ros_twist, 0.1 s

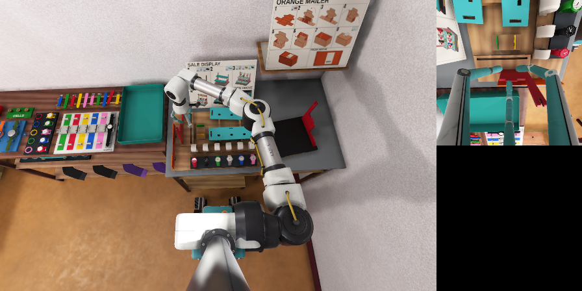R 562 166 165, -1 0 -100, -87 49 0, 38, tips 0 -25 199, 22 12 200, -22 13 199. Base. Camera 37 -4 1153, 36 -1 -93, -2 -100 0

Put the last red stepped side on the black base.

twist: {linear: {x: -0.008, y: 0.073, z: -0.009}, angular: {x: 0.00, y: 0.00, z: 0.04}}
gripper: {position: 0.038}
thumb: {thumb_x: 0.000, thumb_y: 0.000, thumb_z: 0.000}
index: {index_x: 0.000, index_y: 0.000, index_z: 0.000}
middle: {middle_x: 0.000, middle_y: 0.000, middle_z: 0.000}
cmd_vel: {linear: {x: 0.000, y: 0.000}, angular: {z: 0.00}}
